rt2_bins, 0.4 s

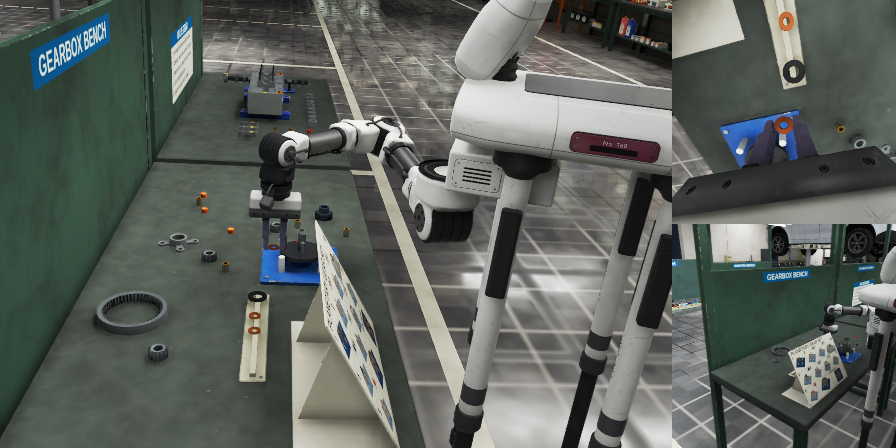R 607 22 124, 0 0 -100, 94 34 1, 24. Base. Camera 149 1295 786, 22 -89 -41, -96 -27 7

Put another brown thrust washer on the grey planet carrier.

0 106 67 126 128 128 128 212 128 128 128
